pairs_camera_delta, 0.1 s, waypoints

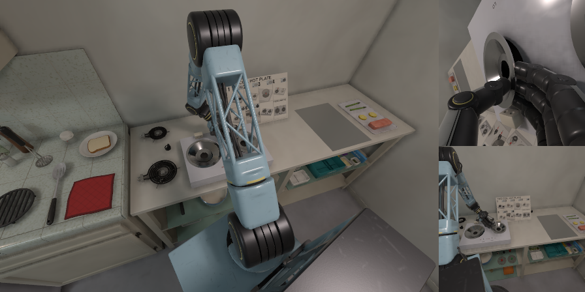R 78 -51 1010, 70 56 44, -69 36 63, 1, tips 0 -13 176, 30 9 178, 0 11 178, -30 8 178. Camera 841, 0 -65 -76

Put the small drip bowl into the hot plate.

position x=-7 y=-3 z=-1 rotation rx=+0.4 ry=+0.1 rz=-0.1 grip=+7 thumb thumb_x=+0 thumb_y=-5 thumb_z=+0 index index_x=+0 index_y=+6 index_z=+0 middle middle_x=+0 middle_y=+5 middle_z=+0 ring ring_x=+0 ring_y=+6 ring_z=+0
